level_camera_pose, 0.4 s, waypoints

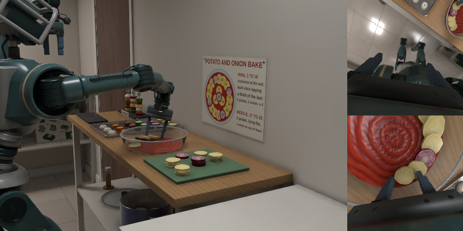R -85 389 1579, -23 97 -7, -97 -24 -6, 57. L -503 31 1565, 0 100 0, 71 0 -70, 110. Base. Camera 420, 0 19 98, 100 0 0
R479597645477597493403476494057 L374508641500600500571500430110 B500500500

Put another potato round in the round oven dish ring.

R483587641477597493403477493066
